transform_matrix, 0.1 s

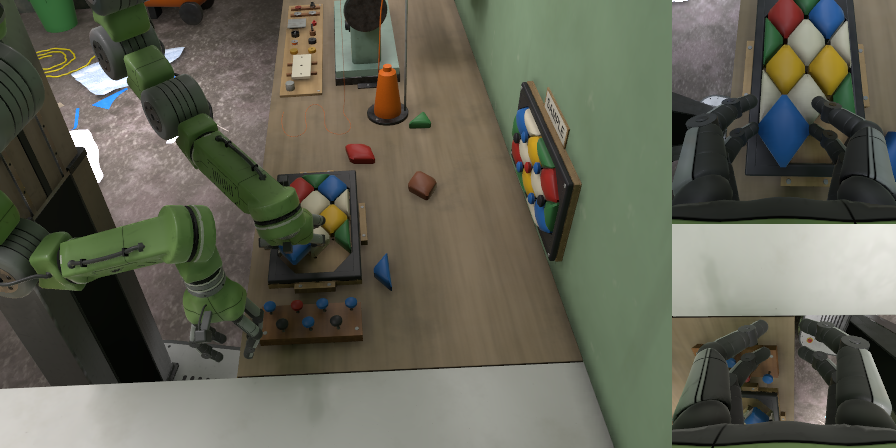R 320 -196 870, 10 0 -100, -98 -16 -10, 34, tips 18 -25 146, 18 25 147, -18 25 147, -18 -25 147. L 356 91 849, -11 61 -79, 98 18 0, 60, tips 18 38 147, 18 -38 147, -18 -38 147, -18 38 147. Base. Camera 643 -774 1704, -17 72 -68, 98 17 -6
right matrix: 0.164 -0.982 0.098 0.320 -0.986 -0.165 0.002 -0.196 0.014 -0.097 -0.995 0.870; gripper: 0.034; thumb: 0.018 -0.025 0.146; index: 0.018 0.025 0.147; middle: -0.018 0.025 0.147; ring: -0.018 -0.025 0.147
left matrix: -0.141 0.984 -0.110 0.356 0.775 0.179 0.607 0.091 0.617 0.000 -0.787 0.849; gripper: 0.060; thumb: 0.018 0.038 0.147; index: 0.018 -0.038 0.147; middle: -0.018 -0.038 0.147; ring: -0.018 0.038 0.147
base: 0.000 0.000 0.000

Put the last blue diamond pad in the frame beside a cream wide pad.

right matrix: 0.164 -0.982 0.098 0.320 -0.986 -0.165 0.001 -0.196 0.015 -0.096 -0.995 0.870; middle: -0.018 0.024 0.146
left matrix: -0.140 0.984 -0.110 0.355 0.775 0.178 0.607 0.090 0.616 0.000 -0.787 0.839; thumb: 0.018 0.038 0.146; middle: -0.018 -0.031 0.146; ring: -0.018 0.032 0.146
